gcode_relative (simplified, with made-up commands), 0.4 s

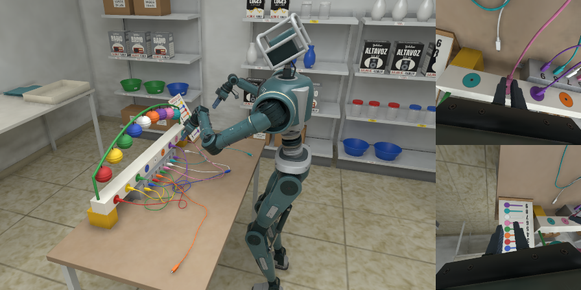R 500 -343 204, 52 21 -82, -38 93 0, 22. L 577 -9 119, 57 1 -82, -1 100 0, 11. Base. Camera -105 1431 890, 28 -84 -46, -95 -31 -1

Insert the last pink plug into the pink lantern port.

T2 G91 G1 X13.4 Y0.4 Z-1.1 A0.0 B0.0 C0.0 S0.0
